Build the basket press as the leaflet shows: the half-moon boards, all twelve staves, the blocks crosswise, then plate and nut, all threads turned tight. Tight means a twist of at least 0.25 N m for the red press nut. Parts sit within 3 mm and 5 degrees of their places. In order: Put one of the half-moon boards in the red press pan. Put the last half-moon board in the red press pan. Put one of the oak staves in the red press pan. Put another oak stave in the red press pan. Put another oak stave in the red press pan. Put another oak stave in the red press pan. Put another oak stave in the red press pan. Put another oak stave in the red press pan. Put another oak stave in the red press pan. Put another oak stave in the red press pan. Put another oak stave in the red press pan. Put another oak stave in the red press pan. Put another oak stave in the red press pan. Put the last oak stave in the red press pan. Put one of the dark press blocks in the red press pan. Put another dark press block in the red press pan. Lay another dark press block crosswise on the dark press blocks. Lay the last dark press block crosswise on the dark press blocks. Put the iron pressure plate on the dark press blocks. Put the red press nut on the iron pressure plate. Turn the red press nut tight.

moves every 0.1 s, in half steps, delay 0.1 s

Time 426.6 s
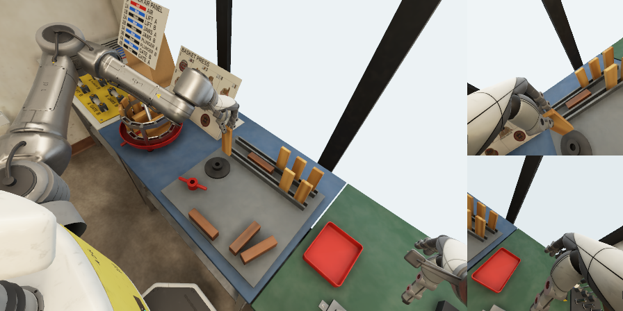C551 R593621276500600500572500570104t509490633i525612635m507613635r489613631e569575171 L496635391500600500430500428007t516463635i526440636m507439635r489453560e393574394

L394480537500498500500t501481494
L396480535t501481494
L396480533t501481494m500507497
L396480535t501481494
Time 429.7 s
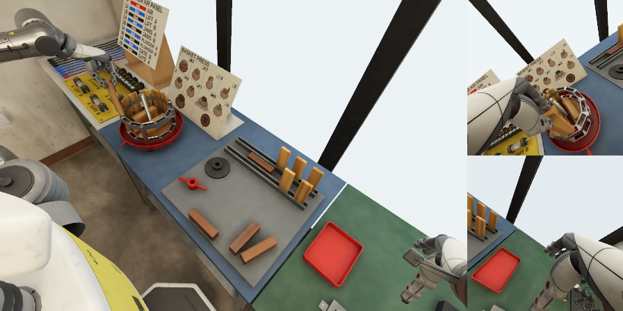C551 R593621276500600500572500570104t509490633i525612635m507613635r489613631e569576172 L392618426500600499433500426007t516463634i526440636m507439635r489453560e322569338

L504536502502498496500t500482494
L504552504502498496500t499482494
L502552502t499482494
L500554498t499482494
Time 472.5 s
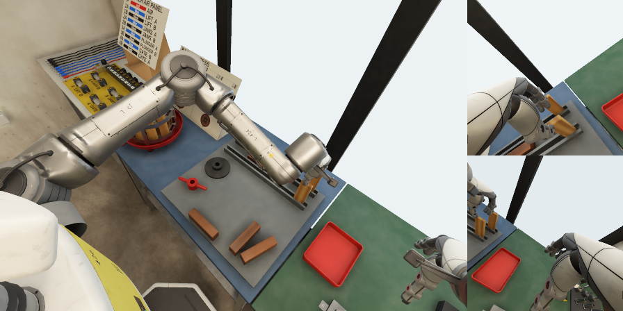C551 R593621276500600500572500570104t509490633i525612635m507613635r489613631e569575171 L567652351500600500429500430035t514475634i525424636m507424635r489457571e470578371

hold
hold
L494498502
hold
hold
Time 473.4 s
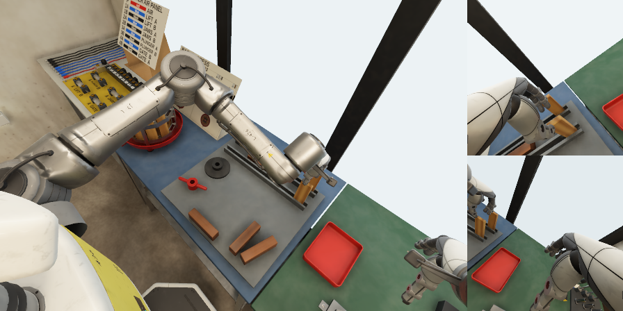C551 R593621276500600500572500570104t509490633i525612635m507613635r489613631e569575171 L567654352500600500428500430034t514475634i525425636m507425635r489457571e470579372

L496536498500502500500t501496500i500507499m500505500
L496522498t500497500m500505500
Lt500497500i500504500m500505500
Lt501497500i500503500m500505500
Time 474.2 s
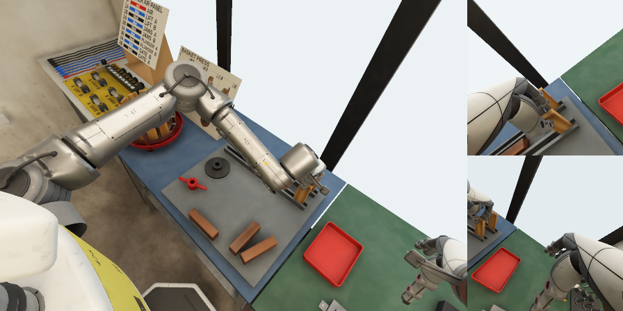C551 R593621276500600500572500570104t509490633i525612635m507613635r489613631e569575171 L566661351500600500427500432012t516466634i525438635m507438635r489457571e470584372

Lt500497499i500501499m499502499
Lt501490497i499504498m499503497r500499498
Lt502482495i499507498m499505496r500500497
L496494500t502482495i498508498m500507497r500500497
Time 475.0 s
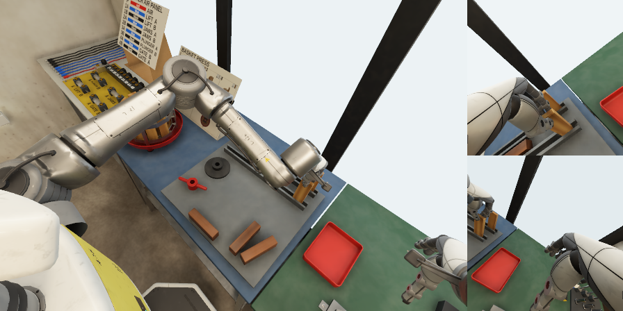C551 R594621276500600500572500570104t509490633i525612635m507613635r489613631e569575171 L567658351500600500427500432007t516463634i525439635m507440635r489456567e469580373

L437440542498470500500t501485495r500499497e459458521
L421462553498464500500t501485495r500499497e454472527
L413478558500460502500t501485495r500499497e452478527
L413480558500460502500t501485495e451478525
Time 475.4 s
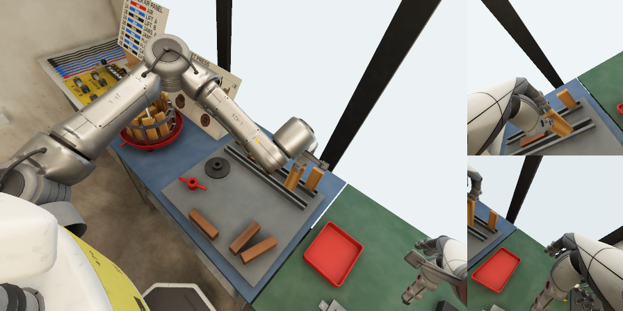C551 R593621276500600500572500570104t509490633i525612635m507613635r489613631e569575171 L555644359501600499441500419007t516463634i526440635m506440635r489455563e460571377

L413482556500460502500t500485495r500499499e451480523
L413480556500460502500t500485495r500499499e451482521
L411480556500460502500t500485495i498508497m500507497e449484519
L413480558500460502500t500485495e447484519
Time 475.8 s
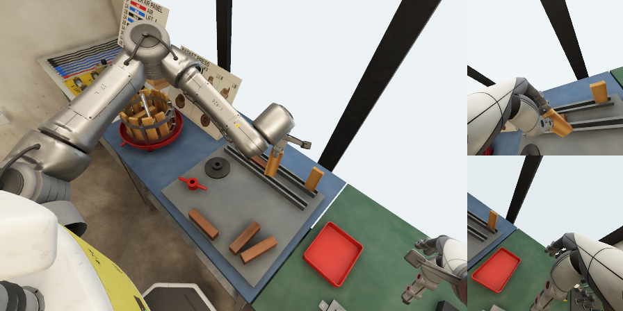C551 R593621276500600500572500570104t509490633i525612635m507613635r489613631e569575171 L537640371501600499466500406007t516463634i526440635m506440635r489454560e448566383

L413482558500460502500t500485495e449486517
L413482558500460502500t500485495e447486515
L411482558500460502500t500485495e447488513
L413480558500460502500t500485495e445492513
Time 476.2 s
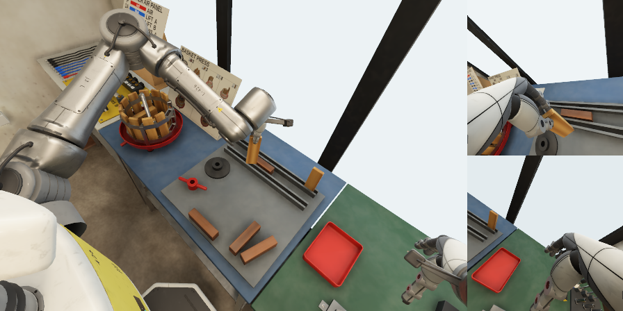C551 R593621276500600500572500570104t509490633i525612635m507613635r489613631e569575171 L520636382501600499494499400007t516463634i525439635m507440635r489454560e436562387

L413480558500460502500t500485495e446490509
L413482556500460502500t500485495e446490507
L411482558500460502500t500485495e446492507
L413482558500460502500t500485495e446492505
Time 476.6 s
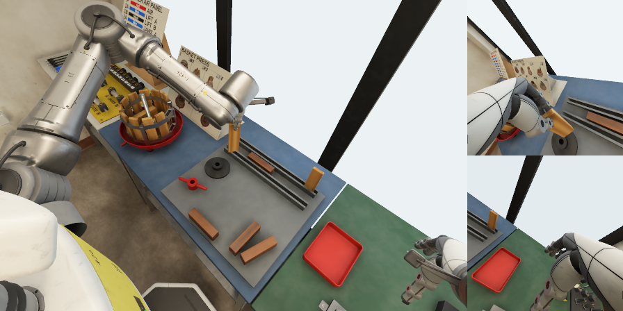C551 R593621276500600500572500570104t509490633i525612635m507613635r489613631e569575171 L503632394501600499522499403007t516463634i525439635m507440635r489454560e423560389

L413482558500458502500t499485495
L413480556500458502500t499485495
L413480556500460500500t499485495
L413482556500460500500t499485495
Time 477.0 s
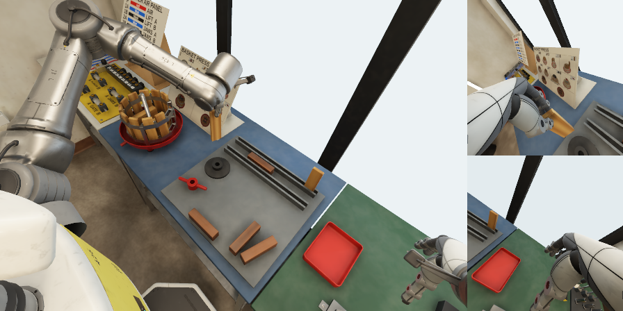C551 R593621276500600500572500570104t509490633i525612635m507613635r489613631e569575171 L487629405501600499547499412007t516463634i525439635m507440635r489454560e410558390

L411482558500460502500t499485495
L413482558500460502500t499485495e459486493
L415482555500462502500t499485495e465478488
L415478553502462502500t499485495i499509497e465486490
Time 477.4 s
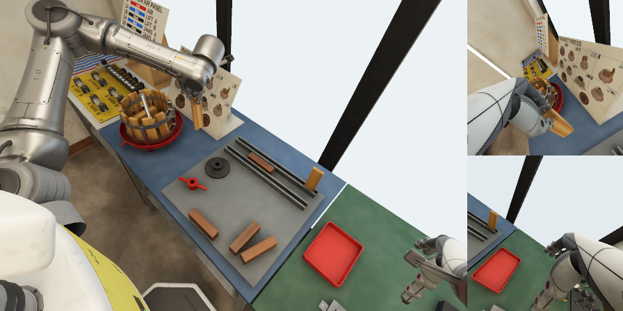C551 R593621276500600500572500570104t509490633i525612635m507613635r489613631e569575171 L467625418501600499573499431007t516463634i525439635m507440635r489454560e398558390

L415480553502460502500t499485495i499509496e469490490
L415480555500460502500t499485495e475488490
L415480555500462500500t499485495e478494493
L419480553502462500500t499485495e480502497
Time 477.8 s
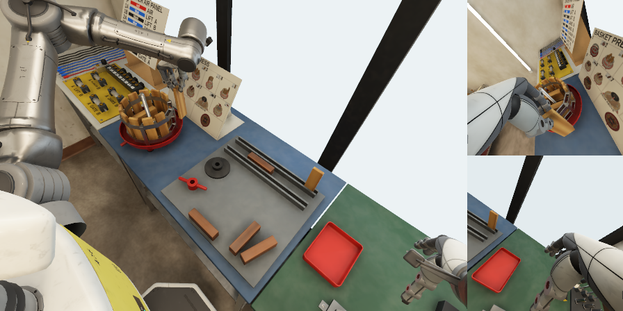C551 R593621276500600500572500570104t509490633i525612635m507613635r489613631e569575171 L452622428501600499587499451007t516463634i526440635m507440635r489454560e390555387

L431484544502468502500t499485495
L448488531500476502500t499485495
L471492516t499485495
L490496505502496502500t499485495
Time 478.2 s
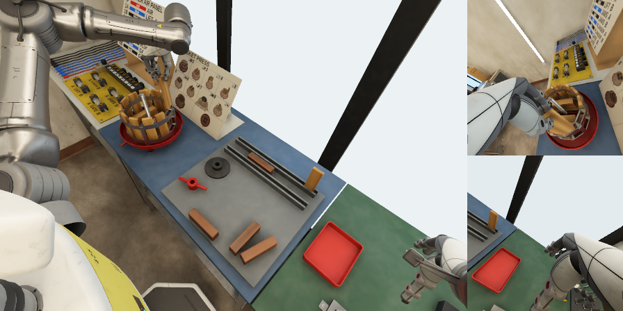C551 R593621276500600500572500570104t509490633i525612635m507613635r489613631e569575171 L435618440501600499597499476007t516464634i526440635m507440635r489454560e386555386

Lt499485495
L500498496t498485495
L498502496t498485495
L496524496500502500500t498485495
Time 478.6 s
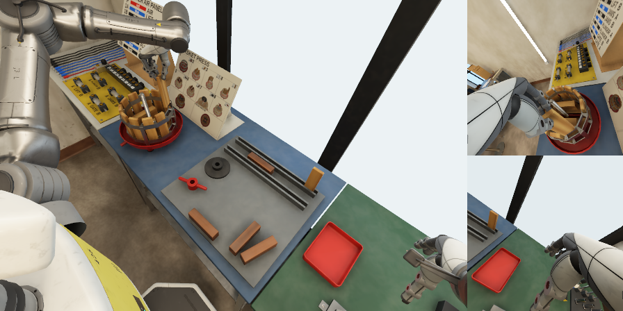C551 R593621276500600500572500570104t509490633i525612635m507613635r489613631e569575171 L434618440500600500598500478007t516464634i526440635m507440635r489454560e385555386

L496546494500504498500t498485495
L496552494500504498500t498485495
L498550496t498485495
L498558498t498485495
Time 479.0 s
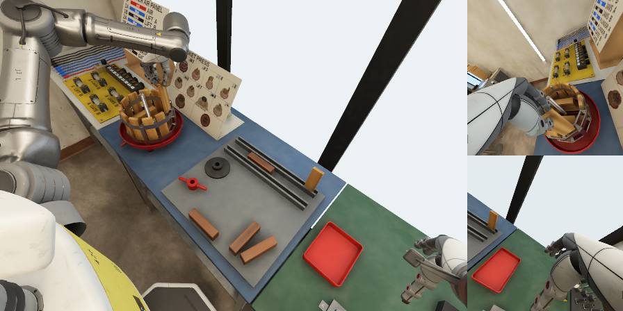C551 R593621276500600500572500570104t509490633i525612635m507613635r489613631e569575171 L434626440500600500597499476007t516464634i526440635m507440635r489454560e384558387

L498570498t498485495e517518511
L498578498t498485495e521520513
L500576498t498485495
L498566498t498485495
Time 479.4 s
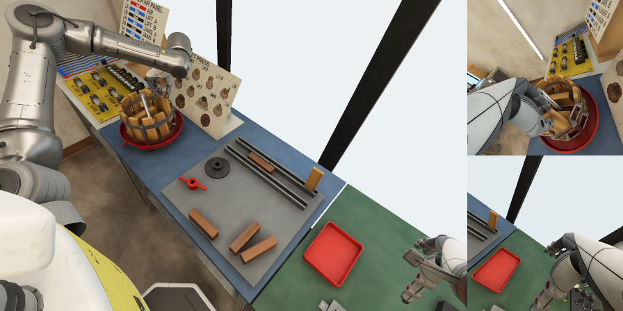C551 R593621276500600500572500570104t509490633i525612635m507613635r489613631e569575171 L434638440500600500597500476007t516464634i526440635m507440635r489454560e386562389

L498552498t498485495
L498540498t498485495
L498530498t498485495m500506497
L498518496t498485495
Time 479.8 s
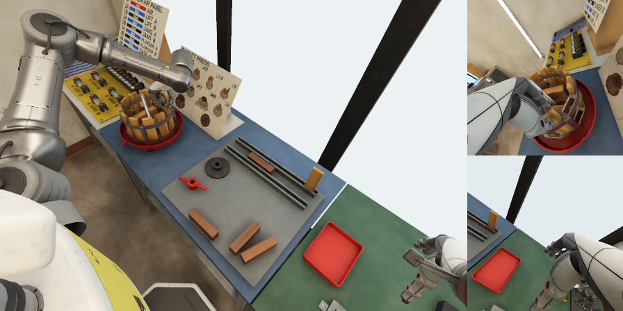C551 R593621276500600500572500570104t509490633i525612635m507613635r489613631e569575171 L434652440500600500597500476007t516464634i526440635m507440635r489454560e389566391

Lt498485495
L500498498t498485495
Lt498485495
Lt498488496i498506498m499505498
L498498498t499496499i499502499m500502499
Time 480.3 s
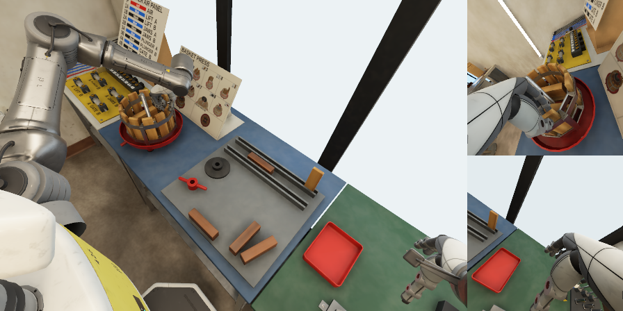C551 R593621276500600500572500570104t509490633i525612635m507613635r489613631e569575171 L434655440501600500597499476008t516464634i526440635m507440635r489454560e389568392

L498496498t500501500i500499500m500499500
L498494498
L498488498i500499500m500499500
L498470498t500501500i500499500m500499500
L504452496500502500500t500503500i500497500m500497500
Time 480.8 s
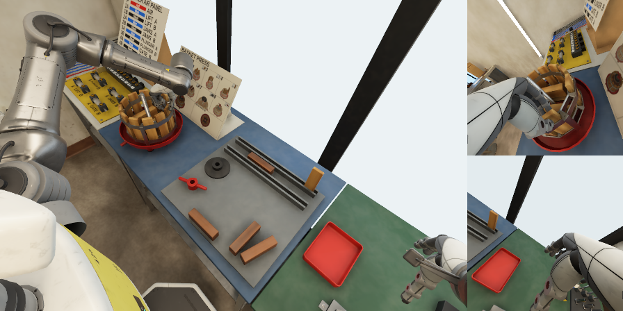C551 R593621276500600500572500570104t509490633i525612635m507613635r489613631e569575171 L434653440501600500597499476011t516465634i526438635m508438636r489454560e389567392

L521442485500510500500t499507500i500493500m500492500r500501503
L542444473500518502500t499509500i500489501m500488500r500501506e520474495
L568464464500528500500t499508500i500489501m500489500r500501507e536478500
L585490457500534500500t499504500i500493500m499493500r500501506e548486503
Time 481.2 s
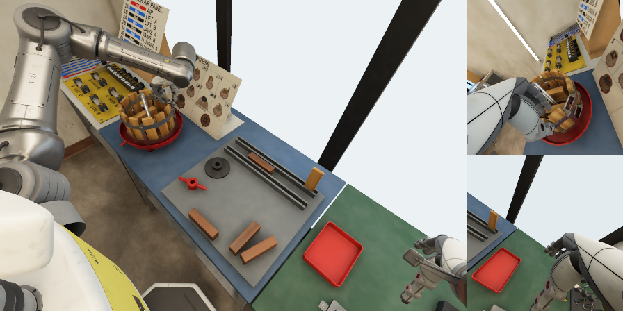C551 R593621276500600500572500570104t509490633i525612635m507613635r489613631e569575171 L438643437501600500595499469025t515472634i526431635m508430636r489455563e388563390

L591504452500538500500t500501500r500501505
L589506452500538500500t500499500r500501504
L589506452500538500500r500501502
L589506450500538498500
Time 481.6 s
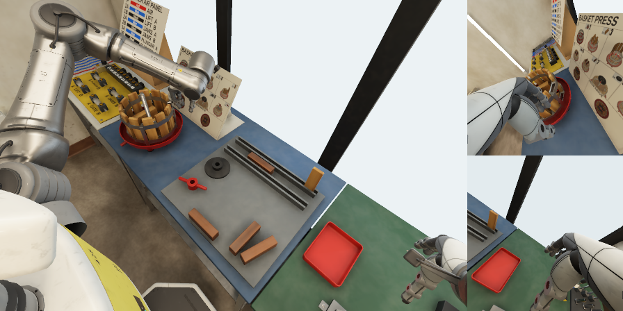C551 R593621276500600500572500570104t509490633i525612635m507613635r489613631e569575171 L459643427500600500582500443035t514475634i526424635m507423636r489456571e398561391

L589506450500538498500e562498500
L589504452500538498500e564496498
L589504452500538500500e566498496
L589506452500538498500
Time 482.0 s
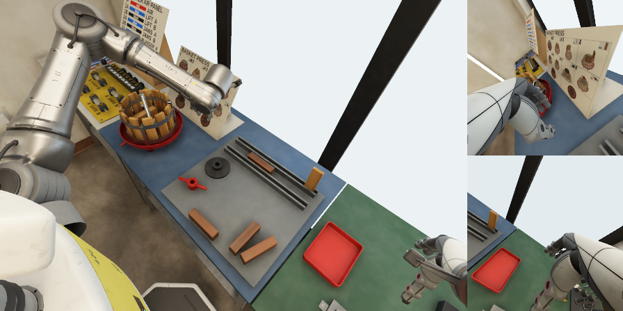C551 R593621276500600500572500569104t509490633i525612635m507613635r489613631e569575171 L479644417500600500563500422035t514475634i526424635m507423636r489457571e411560391

L587506452500536498500
L587506452500536498500
L587506452500538498500
L587506452500538498500e565510488
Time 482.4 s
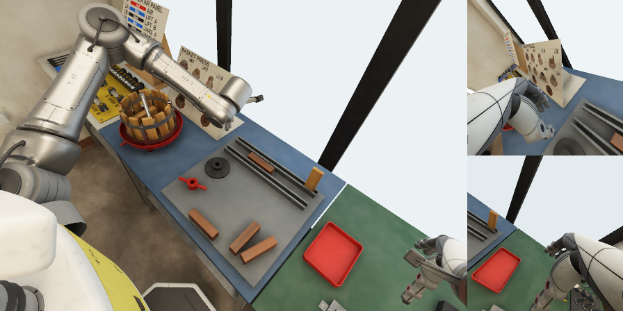C551 R593621276500600500572500570104t509490633i525612635m507613635r489613631e569575171 L498646407500600500540500408035t514475634i526424635m507423636r489457571e424561390

L589504452500538498500e565506484
L589504452500538498500e565508482
L587506452500538500500e561514482
L587506454500538498500e561514480
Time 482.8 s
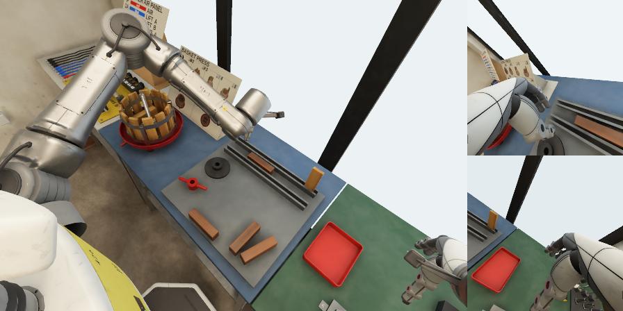C551 R593621276500600500572500569104t509490633i525612635m507613635r489613631e569575171 L515647398500600500516500401035t514475634i526424635m507423636r489457571e437563387

L587506454500538498500
L587504454500538498500
L587504454500538498500
L589504454500538498500
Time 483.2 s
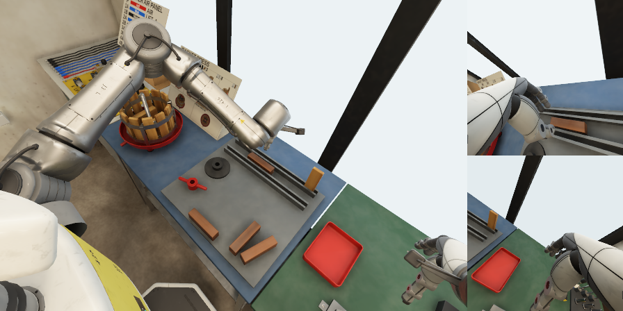C551 R593621276500600500572500569104t509490633i525612635m507613635r489613631e569575171 L537649386499600500485500401035t514475634i526424635m507423636r489457571e450566382

L587504454500538498500e556518470
L587504454500538498500e554518469
L587502454500538496500e554524469
L587504454500536496500e554530467
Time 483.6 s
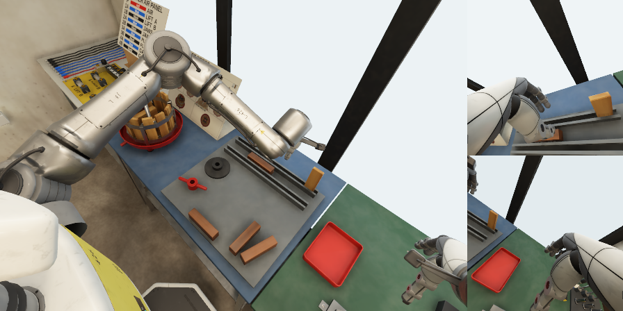C551 R593621276500600500572500569104t509490633i525612635m507613635r489613631e569575171 L556651376499600500458500409035t514475634i526424635m507423636r489457571e461569376

L587506454500536498500e554532463
L585506457500536498500e556532458
L572502463500530496500
L552500473500524496500
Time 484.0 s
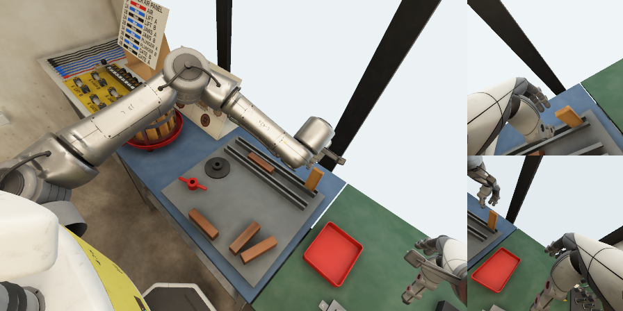C551 R593621276500600500572500569104t509490633i525612635m507613635r489613631e569575171 L575652367499600500436499423035t514475634i526424635m507423636r489457571e473575368

L525498488
L506498500500504498500
L496496502
hold
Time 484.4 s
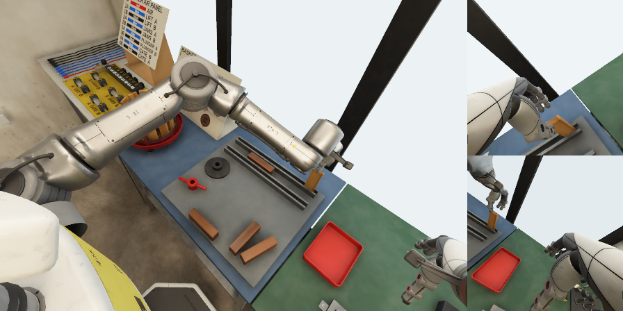C551 R593621276500600500572500570104t509490633i525612635m507613635r489613631e569575171 L580653364500600500430500429035t514475634i526424635m507423636r489457571e477577365

L496500500t500498500i500501500m500503500
L494518500t501495500i500504500m500506499
L490534501500498500500i500504500
L490540503t501496500i500505500m500505500
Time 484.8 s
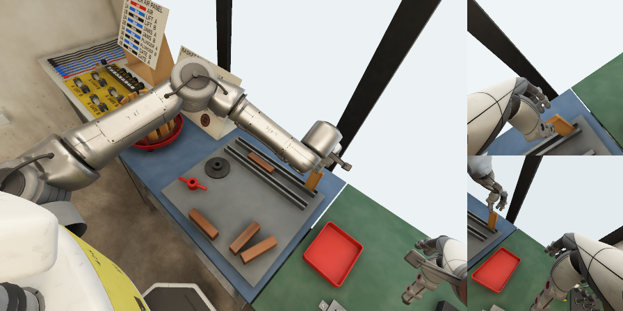C551 R593621276500600500572500570104t509490633i525612635m507613635r489613631e569575171 L580655364500600500430500429028t515471634i526427635m507428635r489457571e476578365

L494536502t501496500i500505500m500504500
L496522500i500505500m500504500
Lt501496500i500505500m500505500
Lt501496500i500505500m500504500
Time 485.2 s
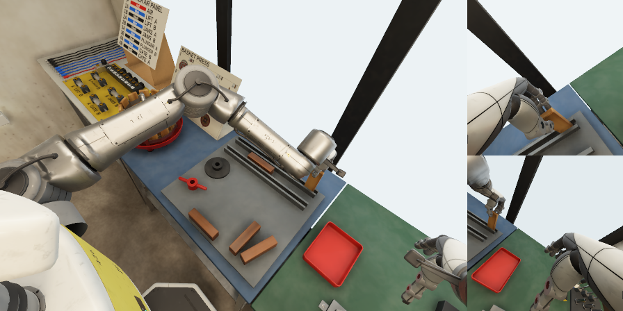C551 R593621276500600500572500570104t509490633i525612635m507613635r489613631e569575171 L579661364500600500431500428018t516467634i526433635m507433635r489457571e477583366

Lt501496500i500505500m500505500
Lt501496500i500505500m500505500
L496498500t501496500i499505500m500505500
Lt500497499i499501499m500501499
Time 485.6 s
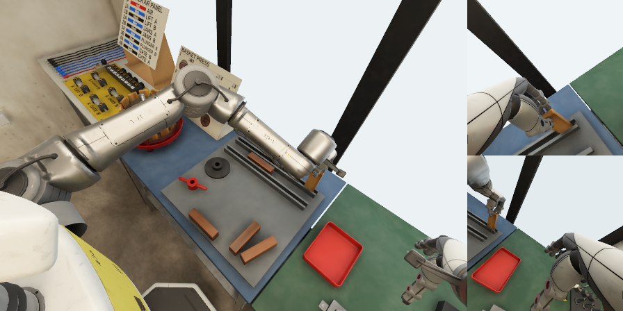C551 R593621276500600500572500570104t509490633i525612635m507613635r489613631e569575171 L579661364500600500431500428010t516464635i526438636m507438636r489457571e477583366

Lt501490497i499503498m500503498r500500498
Lt502484494i499506497m500506496r500500497
Lt501483494i498508497m500507496r500500497
L496492500t501484494i498509497m499508496r500500497e506496494
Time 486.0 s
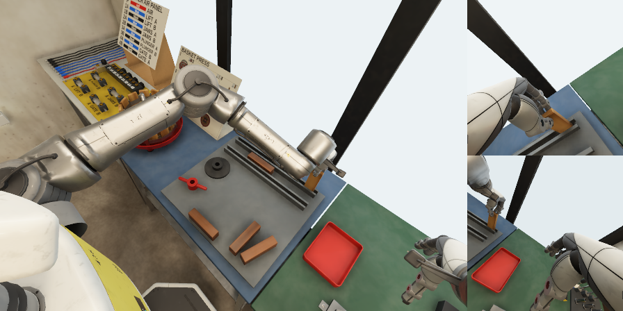C551 R593621276500600500572500570104t509490633i525612635m507613635r489613631e569575171 L579661364500600500431500428008t517462634i526438635m507438635r489457569e477583366

L496468500t501485495r500500497e502480494
L492440502t501485495m499508497r500500497e494466498
L475422512500502500500t501485495r500499497e475454514
L453420525500504500500t501484495r500499497e454450531
